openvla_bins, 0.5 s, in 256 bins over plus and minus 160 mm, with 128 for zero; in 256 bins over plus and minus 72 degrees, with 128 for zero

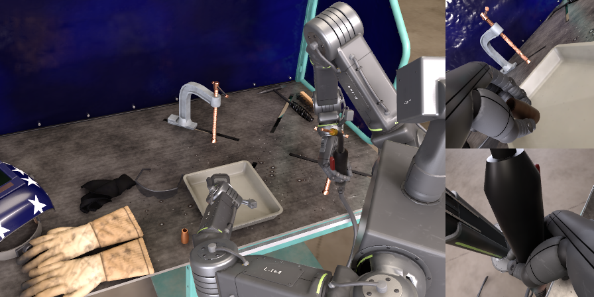R 327 71 1218, 69 71 14, -70 70 -12, 0, tips 13 33 103, 19 44 104, 6 47 104, -8 37 46, -18 35 43. L -3 133 1344, -8 51 86, 6 86 -51, 12, tips 12 -25 104, 20 -51 106, 5 -49 104, -8 -36 47, -18 -35 43. Camera 1913, 5 -79 -62

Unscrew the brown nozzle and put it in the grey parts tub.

128 128 128 128 128 128 0 128 128 128 128 128 128 128 128 128 128 128 128 128 128 128 127 159 151 128 128 128 0 128 128 128 128 128 128 128 128 128 128 128 128 128 128 128
